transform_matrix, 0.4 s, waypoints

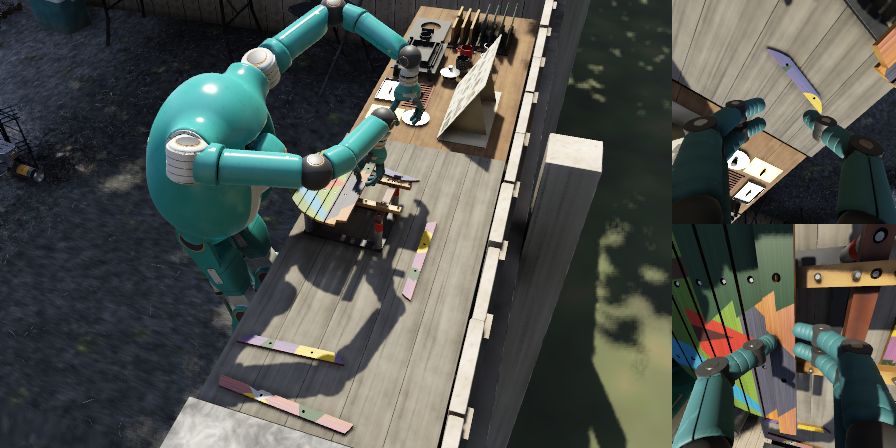R 400 135 919, -23 1 -97, 97 -4 -23, 15, tips 0 -16 144, 12 16 145, -12 16 145. L 459 435 950, -1 0 -100, -84 -54 1, 39, tips 0 29 145, 12 -27 146, -12 -27 146. Base. Camera 808 -1298 2134, -24 69 -69, 95 31 -2
right matrix: 0.042 0.972 -0.230 0.400 0.999 -0.040 0.013 0.135 0.003 -0.231 -0.973 0.919; gripper: 0.015; thumb: 0.000 -0.016 0.144; index: 0.012 0.016 0.145; middle: -0.012 0.016 0.145
left matrix: 0.537 -0.843 -0.008 0.459 -0.843 -0.537 -0.002 0.435 -0.002 0.008 -1.000 0.950; gripper: 0.039; thumb: 0.000 0.029 0.145; index: 0.012 -0.027 0.146; middle: -0.012 -0.027 0.146
base: 0.000 0.000 0.000

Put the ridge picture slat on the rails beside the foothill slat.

right matrix: 0.042 0.969 -0.244 0.400 0.999 -0.040 0.013 0.133 0.003 -0.244 -0.970 0.910; gripper: 0.000; thumb: 0.000 0.014 0.125; index: 0.012 -0.002 0.138; middle: -0.012 -0.001 0.138
left thumb: 0.000 0.029 0.146
